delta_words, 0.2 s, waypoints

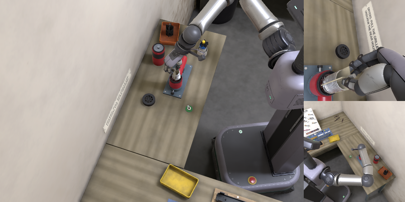R 60 1335 854, 10 99 5, -90 11 -43, 8, tips 13 29 104, 20 49 105, 5 49 105, -9 36 47. Camera 1480, -2 88 47, 100 3 0

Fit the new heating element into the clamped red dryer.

R left 1 down 5 near 4 close 8t502520492i499490496m499490495r500500501
